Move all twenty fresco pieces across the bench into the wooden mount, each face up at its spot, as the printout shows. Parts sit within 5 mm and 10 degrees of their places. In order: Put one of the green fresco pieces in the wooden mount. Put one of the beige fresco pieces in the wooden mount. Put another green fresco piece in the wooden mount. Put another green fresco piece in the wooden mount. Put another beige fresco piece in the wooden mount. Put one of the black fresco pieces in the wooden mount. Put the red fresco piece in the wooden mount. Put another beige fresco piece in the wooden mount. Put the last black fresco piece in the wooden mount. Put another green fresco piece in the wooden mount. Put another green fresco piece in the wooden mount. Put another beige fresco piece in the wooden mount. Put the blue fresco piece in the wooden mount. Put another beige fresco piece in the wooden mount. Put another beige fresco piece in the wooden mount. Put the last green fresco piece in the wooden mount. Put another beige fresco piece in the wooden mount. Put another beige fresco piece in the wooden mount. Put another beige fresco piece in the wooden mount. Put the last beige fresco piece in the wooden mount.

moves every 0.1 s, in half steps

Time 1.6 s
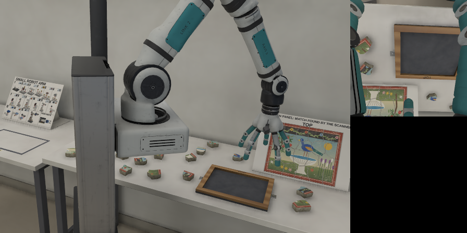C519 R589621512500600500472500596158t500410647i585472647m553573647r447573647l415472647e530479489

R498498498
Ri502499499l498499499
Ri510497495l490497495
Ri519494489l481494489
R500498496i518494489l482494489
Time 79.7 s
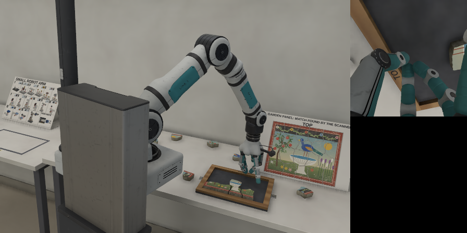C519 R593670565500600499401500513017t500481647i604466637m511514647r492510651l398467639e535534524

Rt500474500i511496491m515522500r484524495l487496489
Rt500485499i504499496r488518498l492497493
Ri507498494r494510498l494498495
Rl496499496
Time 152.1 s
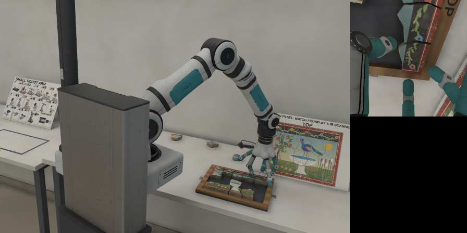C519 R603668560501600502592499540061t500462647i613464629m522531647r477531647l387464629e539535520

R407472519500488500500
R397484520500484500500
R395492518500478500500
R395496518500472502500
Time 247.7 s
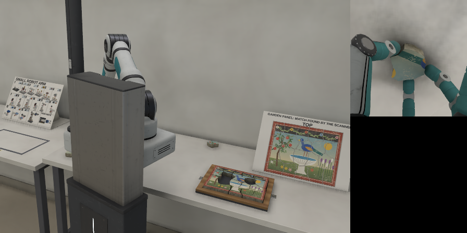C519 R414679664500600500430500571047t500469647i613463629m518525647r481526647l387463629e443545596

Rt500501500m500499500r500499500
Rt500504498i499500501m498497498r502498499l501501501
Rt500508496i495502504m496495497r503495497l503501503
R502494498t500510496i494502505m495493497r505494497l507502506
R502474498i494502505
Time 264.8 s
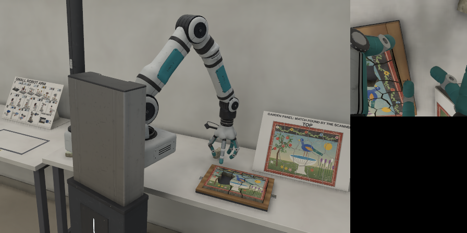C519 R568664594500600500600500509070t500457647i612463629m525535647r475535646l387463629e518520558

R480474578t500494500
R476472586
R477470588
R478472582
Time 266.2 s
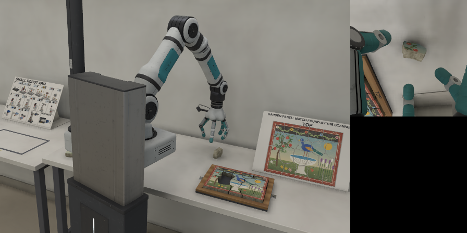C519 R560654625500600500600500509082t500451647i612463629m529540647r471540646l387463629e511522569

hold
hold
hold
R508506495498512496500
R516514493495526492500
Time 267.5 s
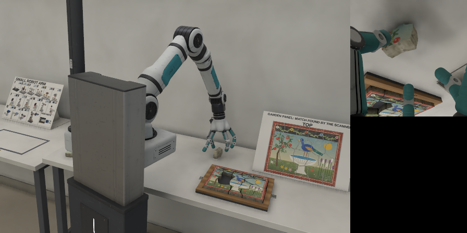C519 R571669621517597484577477441082t500451647i613464629m529540647r471540646l387463629e517532578

R505510492499516492500
R509502485500504496500
R513498483
R515498485
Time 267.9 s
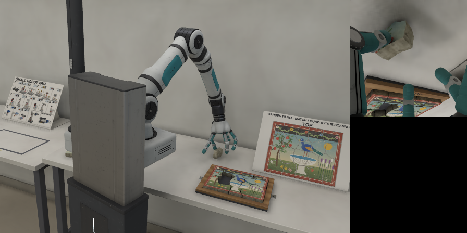C519 R573670619519597483571474435082t500451647i613464629m529540647r471540646l387463629e518533578

R515498485
R515498485
R515498485
R513498485
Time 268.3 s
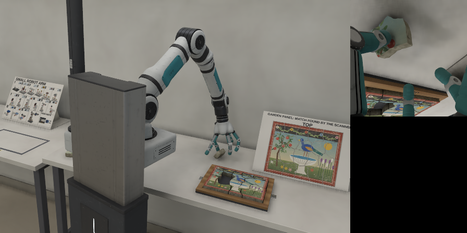C519 R577670616519597483572474435082t500451647i613464629m529540647r471540646l387463629e519533576

R507496491
R500490498
R498480500
R498468500
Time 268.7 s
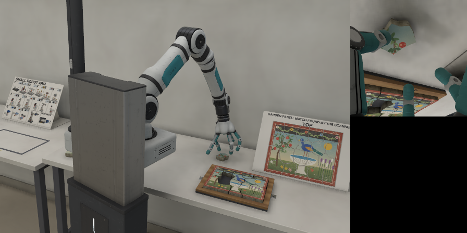C519 R577668615519597483572474435082t500451647i613464629m529540647r471540646l387463629e519532575

R498458500
R498454498
R500470498
hold
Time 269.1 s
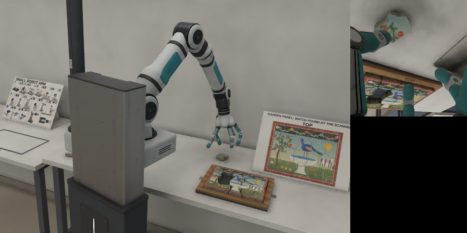C519 R577660615520597483572474435082t500451647i613464629m529540647r471540646l387463629e516528573

R500498498
hold
hold
hold
R498506502505488508500t500503500m498497500r502497500
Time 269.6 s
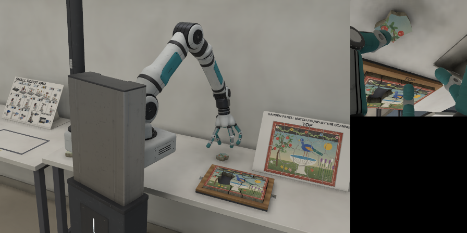C519 R577660615519597483572474435082t500451647i613464629m529540647r471540646l387463629e516528573

R497516508507476517500t500507500m496494500r504495500
R495522512512466521500t500510500m494492500r506492500
R493524515514462523500t500510500m494491500r506491500
R493520511516464521500t500503499i499500501m498497499r502497499l501500500
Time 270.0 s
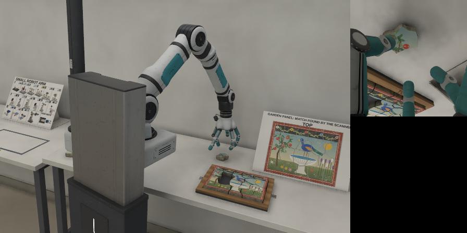C519 R575665619508599493587490453063t500461647i613464629m523532647r476532647l387463629e520530572

R494514506513470517500t500501500i500500499m500499500r500499500l500500499
R496506502509482509500t500502500m499498500r501499500l500500499
R500502500t500501500i500500499m499499500r501499500l499500499
Rt500505499i499500501m497496499r503496499l500500501
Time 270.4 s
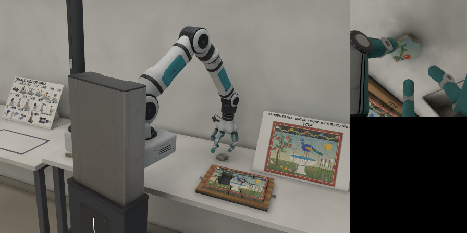C519 R575667620500600500594500465059t500463646i612464629m522530646r478531646l388464629e522531571

Rt500501500i501500500m499499500r501499500l499500500
R500500498t500501500l501500501
R498512498t500499501l501500500
R498526498t500501500m499499500r501499500
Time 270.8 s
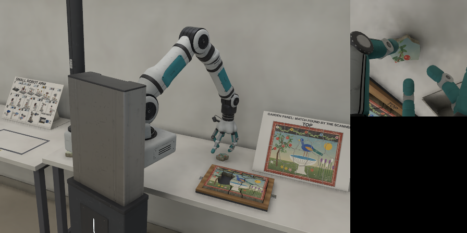C519 R575669620500600500594500465056t500465646i613463629m521529646r479529646l389464631e523532572

R500538498t500505499i496501503m497497499r503497499l500500499
R500546498t500501500i499500500m499500500r500500501l497499497
R500538498t500498501i501500499m501501501r500500501
R498526498t500497501l493498494
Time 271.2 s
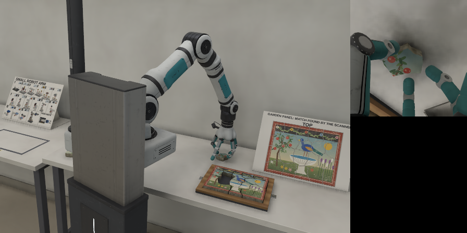C519 R575677620500600500594500465053t500466646i611464630m520528646r479529647l392465633e526537575

R500512498l496499496
R500502498l496499496
Rl497499497
Rl498499498
hold
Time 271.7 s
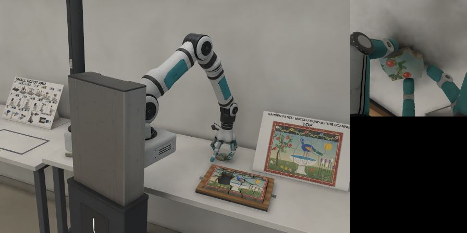C519 R575679620500600500594500465055t500465647i613464629m521529647r480529647l390464632e526538575

Rl497499497
Rt500504500m497497500r502496500
Rt500506500m496495500r503495500
Rr503495500l498499498
Rt500506500m497495500r504495500
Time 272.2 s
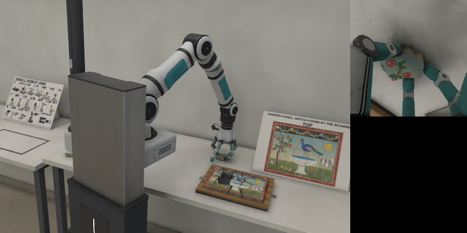C519 R575679620500600500594500465044t500470647i613464629m518524647r482524647l389464631e526538575

Rt500506500m497495500r504495500
Rt500501500m498497500r504495500
R500486498t500503498i499500501m498497498r502497498l499500499
R500466498t500507496i496501504m496495496r504495496l501501501
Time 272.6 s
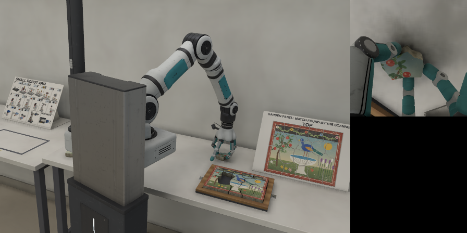C519 R575677620500600500594500465040t500471647i613464629m517523647r484522647l389464631e526538575

R499450490500502500500t500511495i494502505m494493496r505494496l505502504
R498446472500508502500i494502505m495494497l507502506
R496454448500520502500i494502505l506502505
R496468424500538500500i494502505l504501503
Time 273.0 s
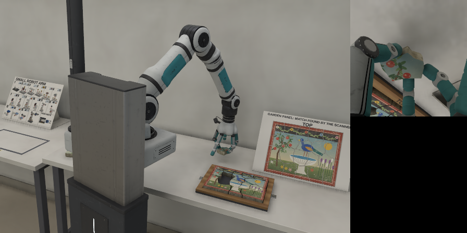C519 R574667612500600500589500455039t500472646i606466635m517523647r484522647l397466638e523530569

R497480406500552500500i494502505r505493496l503501502
R496488400498558500500i494502504
R496494400498560500500i494502504l502501501
R494496400500560500500i495501503l503501502
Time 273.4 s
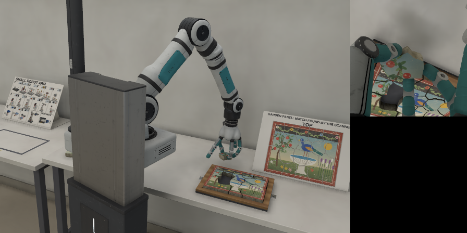C519 R574665591500600500562500421039t500472647i598468641m517523647r484522646l401468640e521522558

R494498398500560500500i495501503l504501502
R494502398498560500500l504501503
R495506406498558500500
R496508418498558500500i498501501l502501501
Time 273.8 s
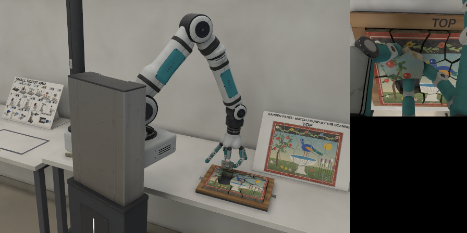C519 R573666570500600500521500402039t500472647i595469643m517523647r484522646l404469642e522519548

R497512438498552500500i498501501l498499498
R499516460500538498500
R496516478500522500500i498501501l501500500
Rl504502502
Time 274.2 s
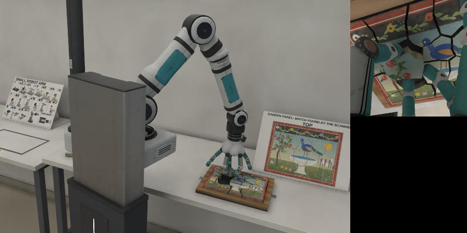C519 R573670563500600500496500400039t500472647i592470644m517523647r484522646l404468642e524519544

hold
Ri498500501r504493497l504502502
Rl504501502
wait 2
R498498500
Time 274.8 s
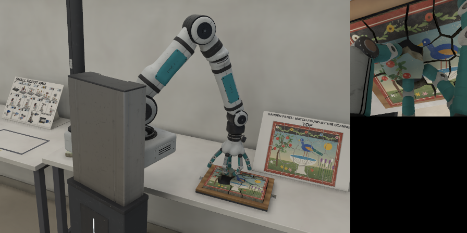C519 R573670563500600500496500400039t500472647i590470645m516523647r484522647l410471645e524519545

hold
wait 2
R498500498
R500506498
R500510498502498500500
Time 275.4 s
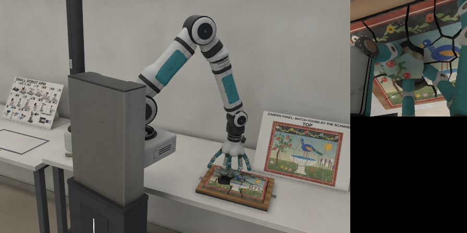C519 R573671563500600500497500400039t500472647i590470645m516523647r484522647l410471645e525520545

R500508498
R498506498
R498508500
R498508500
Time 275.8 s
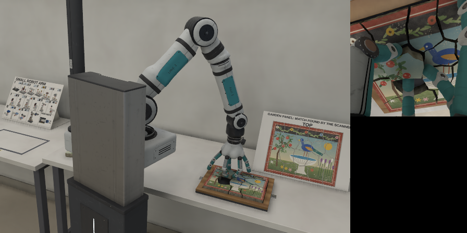C519 R573673563500600501497501400039t500472647i590470645m516523647r484522647l410471645e526521545

R500502498
hold
hold
hold
Rt500505498m498496498r503496498
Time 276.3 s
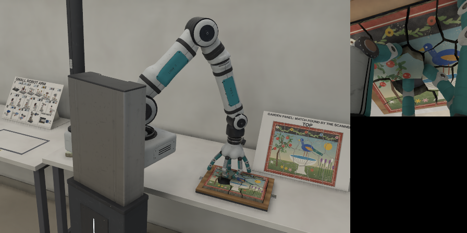C519 R573673563500600501497501400039t500472647i590470645m516523647r484522647l410471645e527521545

Rt500501500m500499500r500499500
Rt500499500m500501500r500501500
Rm500501500r499501500
Rt500499500m500501500
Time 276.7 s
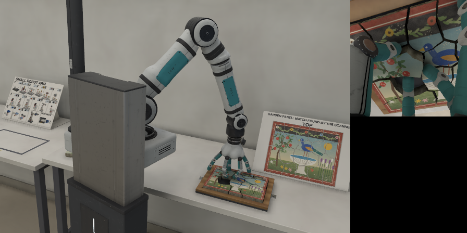C519 R573673563500600501497501400042t500470647i590470645m517524647r483523647l410471645e527521545

Rm501501500r499501500
Rt500496500i507498496m503503500r498504500l493498496
Ri513496492l487496492
Ri513496492l487496492
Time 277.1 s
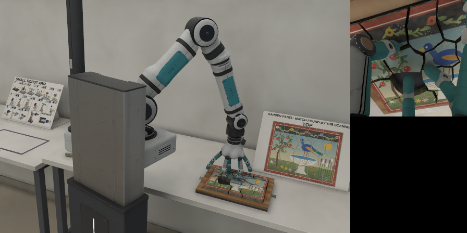C519 R573673563500600501497501400049t500467647i599468640m519526647r481526647l402468640e527521545

Ri513496491l487496491
Ri511497491l490497492
Rl492497493
Ri505498495l494498495
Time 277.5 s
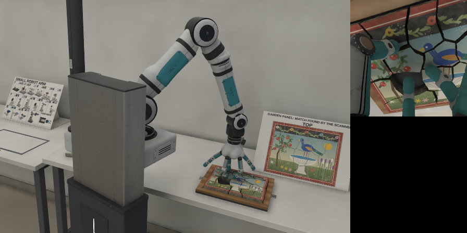C519 R573673563500600501497501400050t500467647i610464631m520527647r481527647l390464631e527521545

hold
hold
R498498498500496500500t500497500m501502500r498502500
R498498498500488500500
R498496498502478498500m501502500
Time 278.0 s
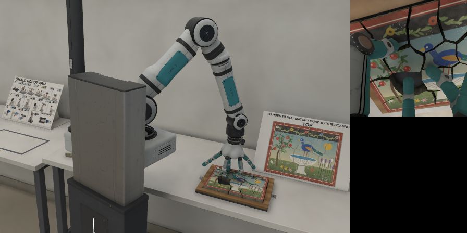C519 R573673563500600501501501400054t500465647i612463629m520528647r479528647l387463629e526521545

R500496498504468498500
R500496498504456496500
R500496498504446496500
R498494498504442496500
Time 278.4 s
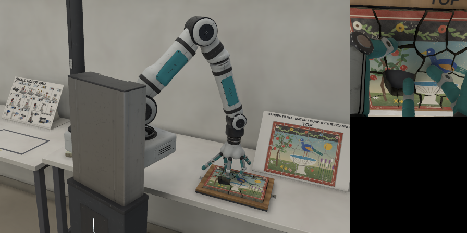C519 R573672563502600503533503406056t500464647i612463629m521529647r479529647l387463629e526520544

R498494496504440494500
R498496496504440494500
R500496498504440494500
R500494498503438492500
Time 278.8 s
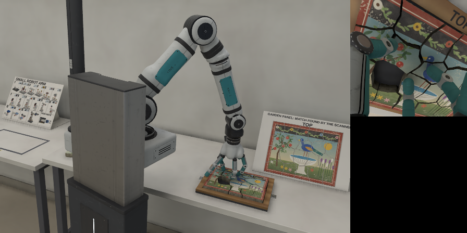C519 R573672563504600507571502430056t500464647i612463629m521529647r479529647l387463629e525519543

R500494496503438492500
R498494496501440492500
R498494498501440490500
R500494498501440490500
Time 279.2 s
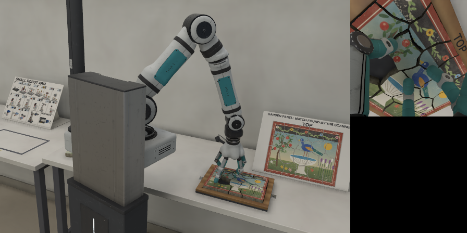C519 R573671562506599511595498469056t500464647i612463629m521529647r479529647l387463629e524518541

R500494498501440490500
R498496498501440488500
R498496496501440488500
R498496496499440488500
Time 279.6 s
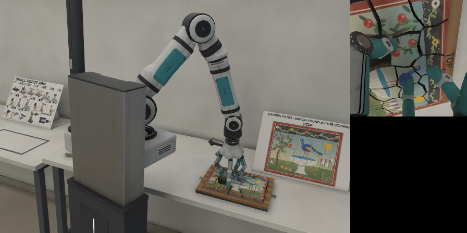C519 R573670562509598515599489513056t500464647i612463629m521529647r479529647l387463629e523517540

R500496498499438488500
R500496498499440486500
R498496498499440486500
R498496498499442486500
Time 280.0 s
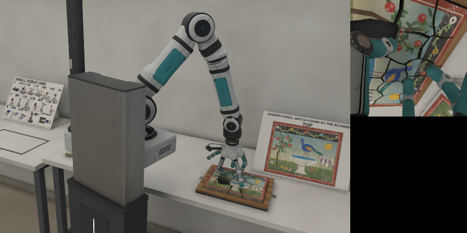C519 R573669562510598519581481555056t500464647i612463629m521529647r479529647l387463629e523517539

R500496498499444486500
R500496498497452486500
R498496498497462488500
R498498498499474492500
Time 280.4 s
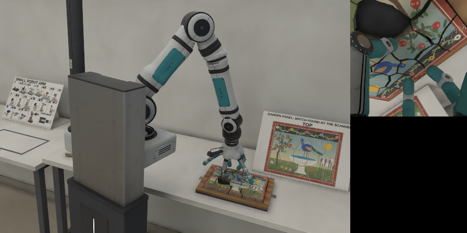C519 R573669562513597521554475580056t500464647i612463629m521529647r479529647l387463629e522516538

R498498498500484496500
hold
R500498500500498500500
hold
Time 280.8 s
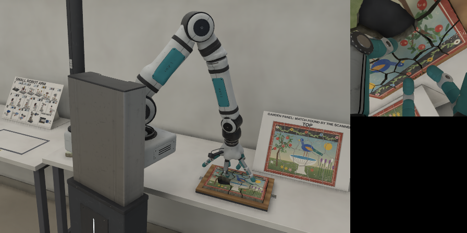C519 R573669562513597522548474584056t500464647i612463629m521529647r479529647l387463629e522516538

hold
R498498498
R498502498
R498506498
R498508498
